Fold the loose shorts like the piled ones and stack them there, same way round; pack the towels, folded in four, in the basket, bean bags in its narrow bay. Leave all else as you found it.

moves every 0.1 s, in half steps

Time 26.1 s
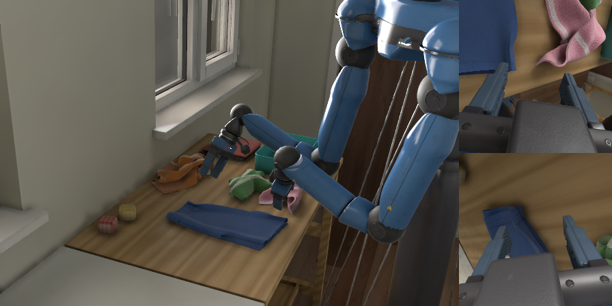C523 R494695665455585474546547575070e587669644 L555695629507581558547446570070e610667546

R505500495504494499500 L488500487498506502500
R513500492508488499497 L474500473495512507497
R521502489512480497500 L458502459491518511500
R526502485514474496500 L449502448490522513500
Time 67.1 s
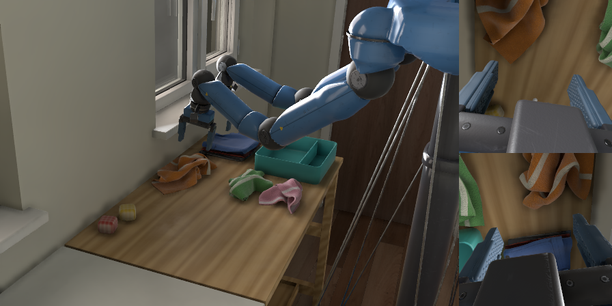C523 R496672723485599498406486532094e577635696 L480672676489599512594514468094e544637619

B499541506
B500531505
B500521504
B500511502
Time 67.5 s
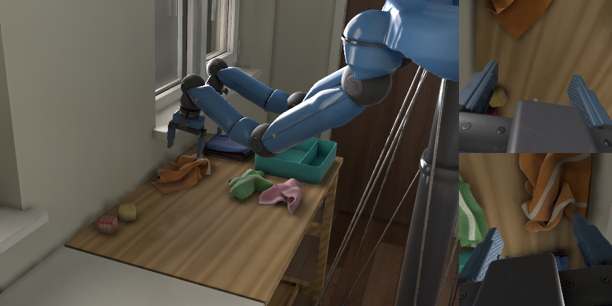C523 R489672709485599498406486531094e569635681 L474672662489599512594514469094e537637604

hold
hold
hold
hold
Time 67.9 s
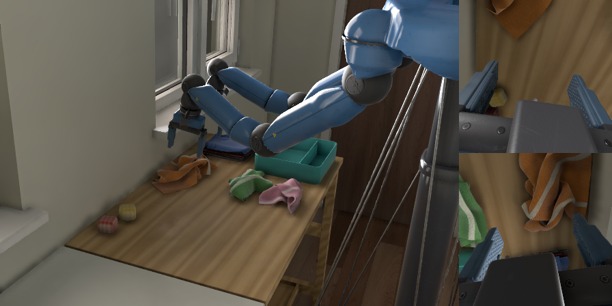C523 R490672710485599497406486531094e569635681 L474672663489599512594515469094e537637603

hold
hold
hold
hold
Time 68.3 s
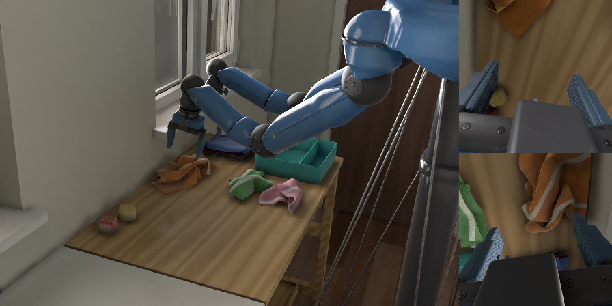C523 R489672710485599497406486531094e569635681 L474672662489599512594514469094e537637603

L500500502500498500497
R510496499498506502500 L496502502502494500500
R520492497497512506495 L493504505506488497500
R530490498495518511500 L487506510510480497492
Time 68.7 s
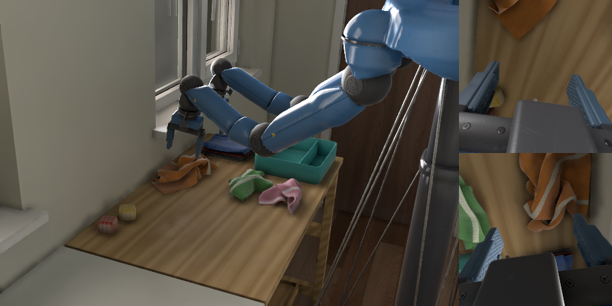C523 R492671710481598497409484537094e571638680 L473673664489598514596514476085e536636603

R538488497494522513492 L484508514512474497488
R542488499492524515500 L484510514514472496500
R544486498492526513500 L482510514514470496494
R544486496492526513500 L482510514513470494500
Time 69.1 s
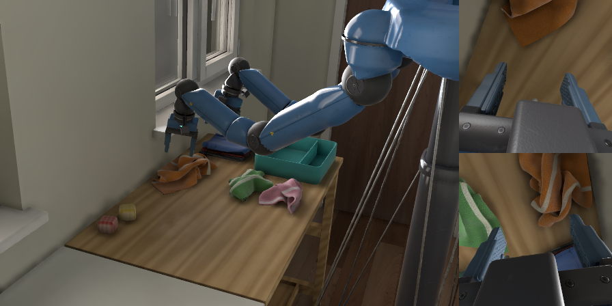C523 R502668709470595496420477555086e581647679 L469676667488597521599512499073e535635603

R542486497492524513494 L480510515513472494494
R542486497492524513500 L479510513514472496500
R542486499492526513500 L482510514514472496494
R542486501492526515500 L482510514514472496500
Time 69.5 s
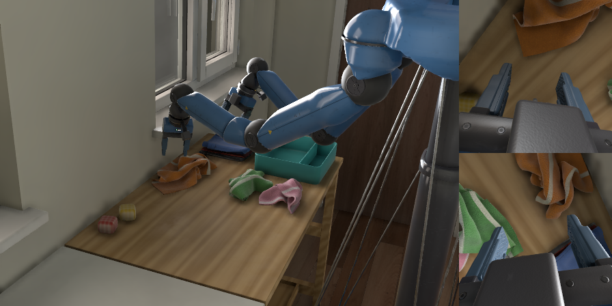C523 R510665709460592497433473569080e591655677 L465678670487595527598508519061e533633602

R542486501492524515495 L482510514514472496494
R542486499492524513500 L482510514514470496500
R542486499492526513497 L480508515514470496494
R542486499492526513500 L479508513513472494500
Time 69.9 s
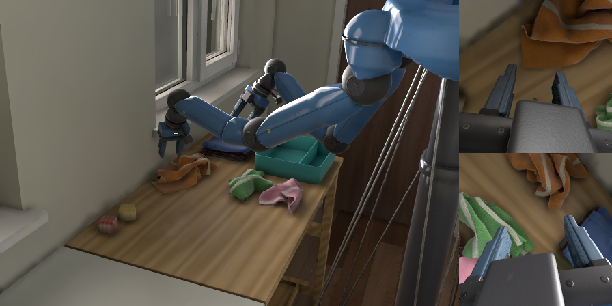C523 R519662709450587500451471582072e601661674 L461680673483593533591502541049e532632602

R540486499494524513500 L481510512511472495497
R533488502495518511500 L485508510510478497500
R524492501495514509500 L491504509508484499500
R512496500 L495502505
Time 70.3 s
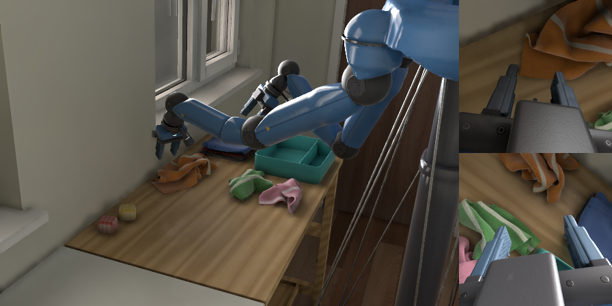C523 R527660709443582505467471590072e609664671 L457682676480591537582495557046e530631603

R504498499500502500497
R500500500500500500497 L500500500500500500500
hold
R500500500500500500497
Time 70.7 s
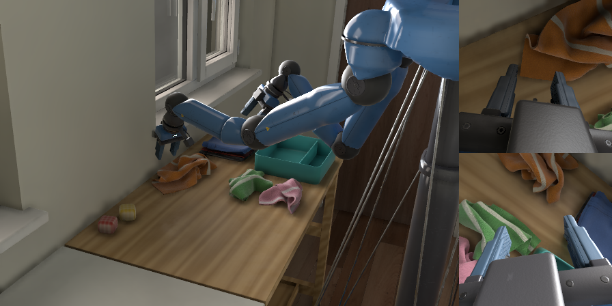C523 R527660709443582505467471590069e609664671 L457682676480591537582495557046e530631603

R502500498500500500497
hold
hold
hold
R500502500 L500502498
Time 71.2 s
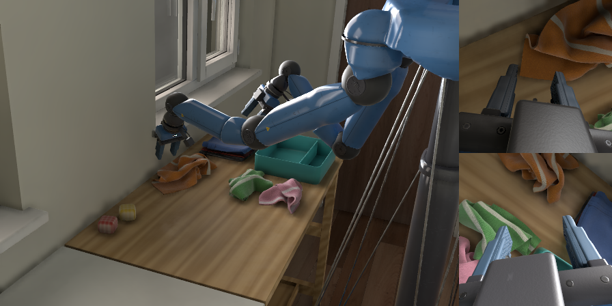C523 R527660709443582505467471590069e610664670 L457682676480591537582495557046e530631603

R500512500e498514502 L500512500e500514500
R500528500e498530502 L500528500e500530500
R500542500e500540500 L500542500e500542500
R498550500e504542498 L500550500e500542500
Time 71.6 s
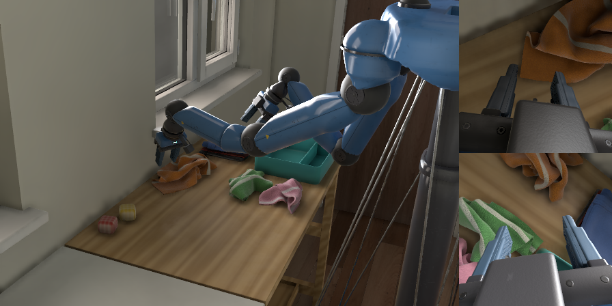C523 R527667709443582505467471590069e610670670 L457690676480591537582495557046e530636603

R500550500e504542498 L500550500e500542500
R502544500e502542500 L500544500e500542500
R502538500e498542500 L500538500e500542500
R500538500e498540500 L500538500e500542500
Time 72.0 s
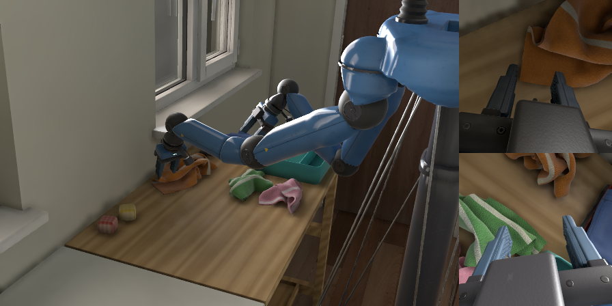C523 R527677709443582505467471590069e610679670 L457700676480591537582495557046e530646603

R500540500e498540500 L500540500e500542500
R500540500e500540500 L500540500e500542500
R500540500e500540500 L500540500e500542500
R500536500e496540502 L500534500e500542500
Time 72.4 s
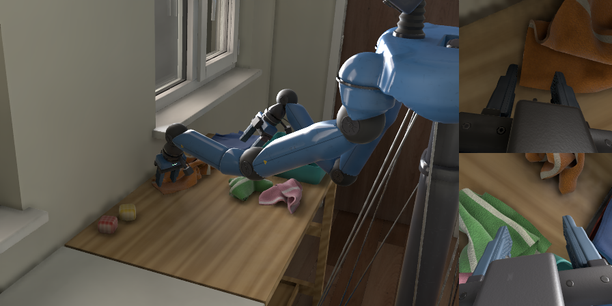C523 R527686709443582505467471590069e610689670 L457709676480591537582495557046e530655603

R500524500e493534505 L502524500e500538500
hold
hold
hold
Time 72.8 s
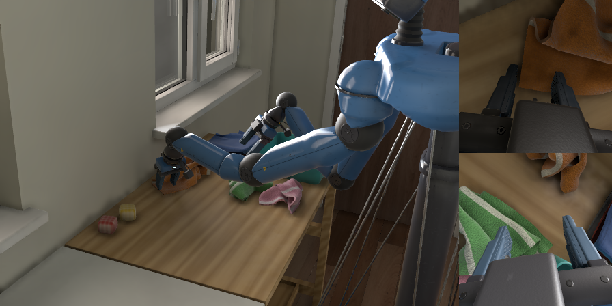C523 R527688709443582505467471590069e609693671 L457711676480591537582495557046e530660603

hold
hold
L500506498
L500510498
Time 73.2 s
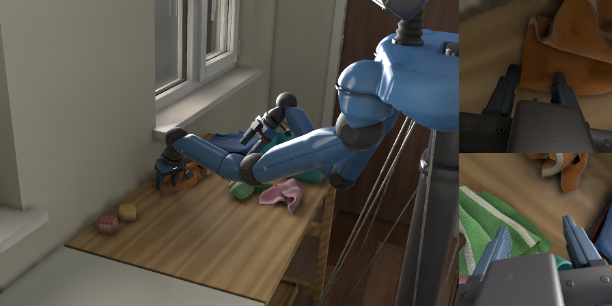C523 R527688709443582505467471590069e609693671 L457712675480591537582495557046e530660603

L500510498
L500510500
L502510500
L502510500
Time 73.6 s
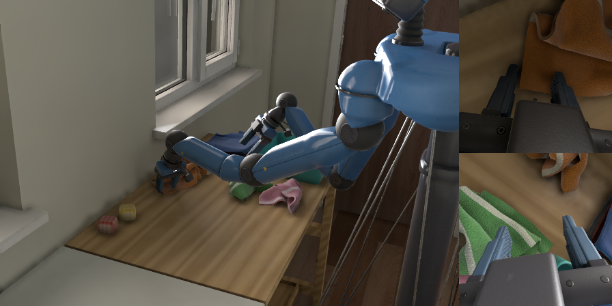C523 R527688709443582505467471590069e609693671 L457714675480591537582495557046e531660603

hold
L500504498
hold
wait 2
L500500502
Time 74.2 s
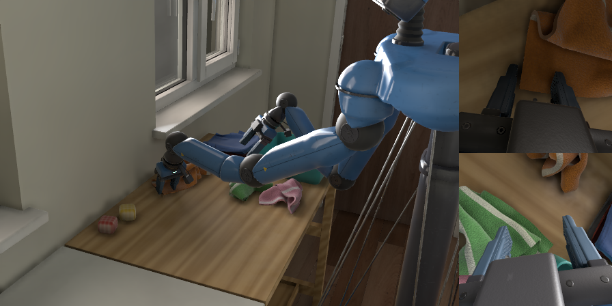C523 R527688709443582505467471590069e609693671 L457715675480591537582495557046e531660602

L500502502
hold
L500504500
L498504502
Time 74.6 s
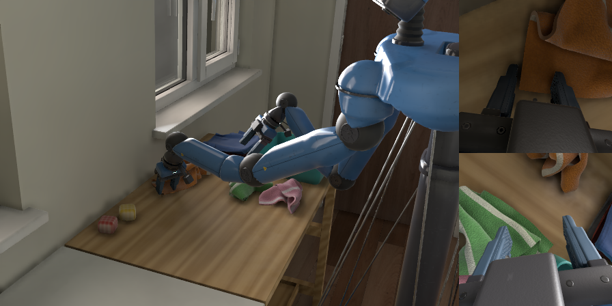C523 R527688709443582505467471590069e609693671 L457715675480591537582495557046e530660603

L498504502
hold
L500506500
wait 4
L500506502500500500494
hold
L502506504500500500489
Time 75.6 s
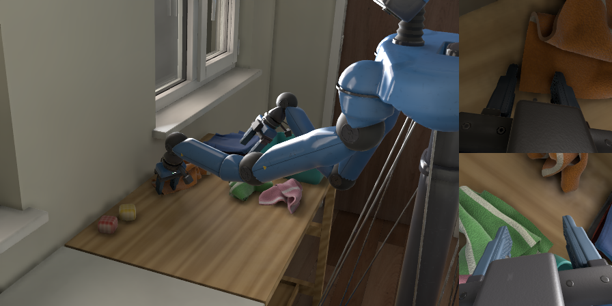C523 R527688709443582505467471590069e609693671 L457715676480590538582495557046e530659603

L505506505
L506506503498500500490
L506506503
L506508503500500500493
